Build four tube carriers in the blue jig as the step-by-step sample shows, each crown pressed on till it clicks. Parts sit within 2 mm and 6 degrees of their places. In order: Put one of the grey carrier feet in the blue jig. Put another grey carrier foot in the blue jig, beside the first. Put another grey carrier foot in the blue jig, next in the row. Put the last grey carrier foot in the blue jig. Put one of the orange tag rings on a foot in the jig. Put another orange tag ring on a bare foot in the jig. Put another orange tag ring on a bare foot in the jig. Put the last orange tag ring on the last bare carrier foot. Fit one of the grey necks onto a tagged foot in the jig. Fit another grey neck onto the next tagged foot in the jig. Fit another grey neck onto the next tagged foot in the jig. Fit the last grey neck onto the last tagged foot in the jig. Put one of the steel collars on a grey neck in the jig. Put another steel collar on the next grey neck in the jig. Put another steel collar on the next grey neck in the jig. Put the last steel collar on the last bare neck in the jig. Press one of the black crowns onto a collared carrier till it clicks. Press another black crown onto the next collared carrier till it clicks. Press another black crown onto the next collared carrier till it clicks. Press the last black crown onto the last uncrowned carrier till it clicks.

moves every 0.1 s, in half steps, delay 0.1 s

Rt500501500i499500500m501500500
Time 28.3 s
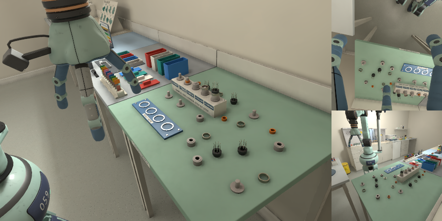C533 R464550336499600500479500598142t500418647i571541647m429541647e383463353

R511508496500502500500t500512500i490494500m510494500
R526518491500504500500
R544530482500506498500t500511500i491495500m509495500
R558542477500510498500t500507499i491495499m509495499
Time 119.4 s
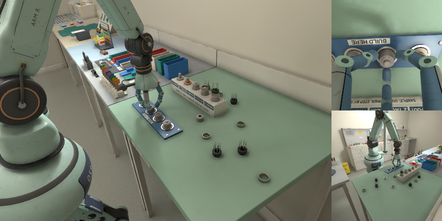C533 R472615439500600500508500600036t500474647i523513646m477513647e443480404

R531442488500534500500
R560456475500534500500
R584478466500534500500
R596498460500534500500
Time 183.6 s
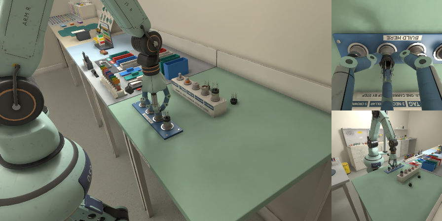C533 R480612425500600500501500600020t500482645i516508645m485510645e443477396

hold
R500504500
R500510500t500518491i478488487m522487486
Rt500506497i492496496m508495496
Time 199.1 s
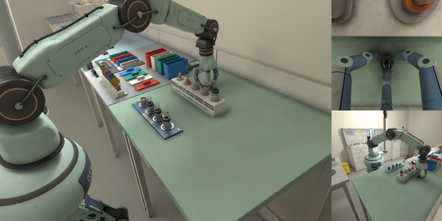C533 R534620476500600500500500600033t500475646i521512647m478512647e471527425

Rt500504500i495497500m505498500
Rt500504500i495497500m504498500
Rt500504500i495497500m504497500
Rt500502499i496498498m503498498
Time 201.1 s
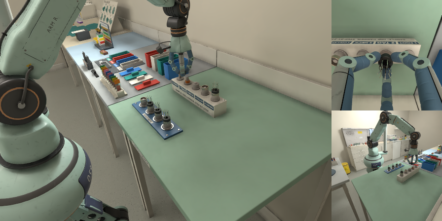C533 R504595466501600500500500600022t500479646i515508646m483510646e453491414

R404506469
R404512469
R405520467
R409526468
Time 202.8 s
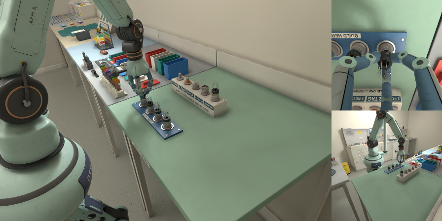C533 R464609453500600500500500600020t500480646i513507646m484509646e436478408

R500512500
R500512500m536475466
hold
hold
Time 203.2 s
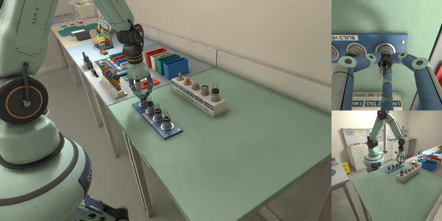C533 R464612454500600500500500600019t500481645i513508645m485510645e438480410

hold
R500512498
R500522498
R500528498
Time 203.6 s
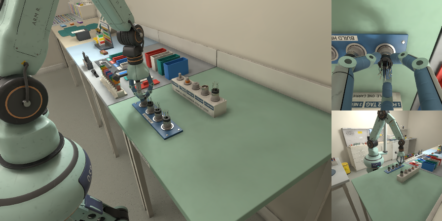C533 R464613454500600500500500600019t500481645i513508645m485510645e438480410

R500532500t500532480i463478465m537477466
R500530500
hold
R500518500
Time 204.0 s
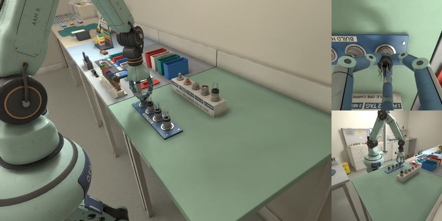C533 R464613453501600500500500600018t500481644i512508644m486511644e438480411

R502504500
R502496498
R500490498
R500490500
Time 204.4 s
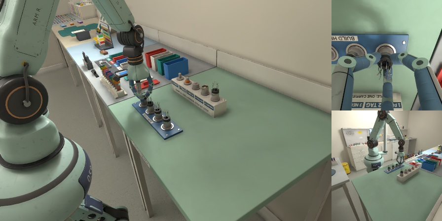C533 R464612453500600500500500600019t500480645i513507645m486511645e438480410

hold
hold
hold
R500506500
R500512500t500526485i470483476m529481477
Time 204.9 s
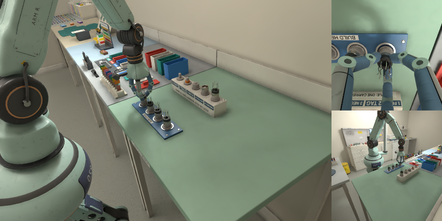C533 R464612453500600500500500600019t500480645i513507645m486511644e437479409

Rt500509496i488494494m511493494
Rt500499500i501500500m499500500
Rt500497500i502501500m498501500
Rt500496500i503502500m497502500
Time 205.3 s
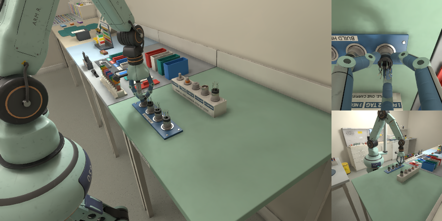C533 R464613453500600500500500600023t500479645i515508646m484511645e438480410

hold
hold
Rt500500501i504503500m498501500
R500498500t500500501i505503501m497500501
R500484500t500499501m496500501
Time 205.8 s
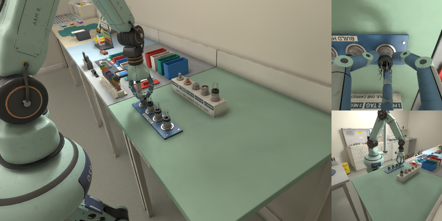C533 R464613453500600500500500600029t500475645i517510646m482513645e438480410

R500468500
R500448500i502501500
R500430500t500499500
R498414500
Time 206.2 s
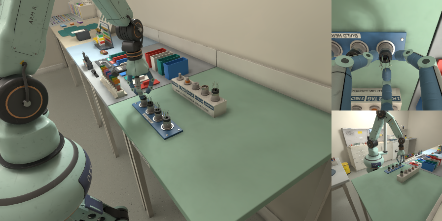C533 R464606453500600500500500600034t500475646i522513647m478513646e435477406

R498408500
R500412500
R500424500
R502440500
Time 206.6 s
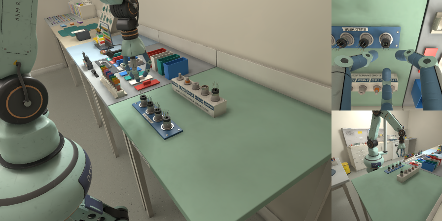C533 R464587453500600500500500600036t500474646i522513646m478513646e428470396

R500460500
R500480500
R500496500
R502500500
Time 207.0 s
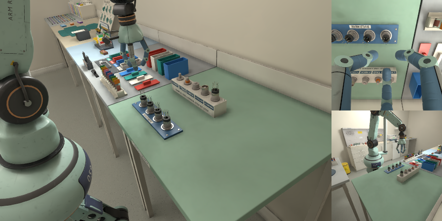C533 R464577453500600500500500600036t500474646i523513646m478513646e425468392

hold
hold
hold
hold
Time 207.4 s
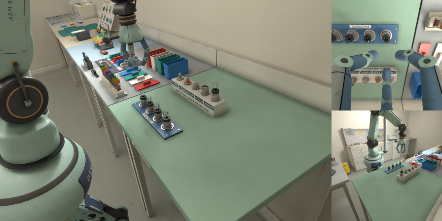C533 R464577453500600500500500600036t500474646i523513646m478513646e425468392

hold
hold
hold
hold
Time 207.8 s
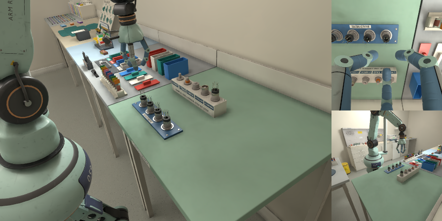C533 R464577453500600500500500600036t500474646i523513646m478513646e425468392

hold
hold
hold
hold
